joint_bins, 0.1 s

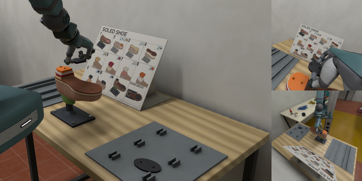R joints -92 19 126 -9 35, 13 530 980, -35 20 -92, 43 90 3, 23, tips 17 20 107, 17 72 108, 6 44 68. Torso joints 634. Base. Camera 641 -370 1306, -38 85 -37, 91 41 0

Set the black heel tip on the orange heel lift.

123 127 132 124 128 51 128 128 128 128 128 128 128 128 127 128 128 128 128
